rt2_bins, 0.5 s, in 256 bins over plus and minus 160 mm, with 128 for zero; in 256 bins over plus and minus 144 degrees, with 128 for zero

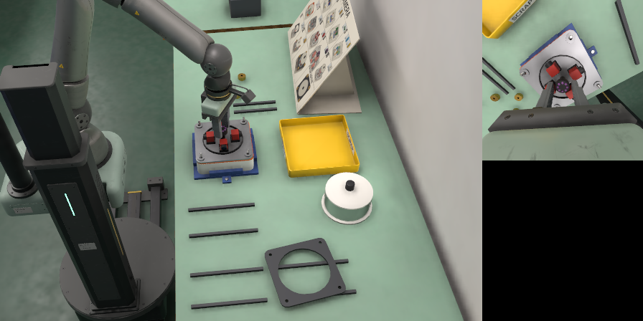R -31 -403 900, 0 -1 -100, -87 49 0, 35. Base. Camera -1079 -398 1912, 67 -3 -74, -8 -100 -3

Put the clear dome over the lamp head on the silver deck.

0 128 128 146 128 128 128 174 128 128 128
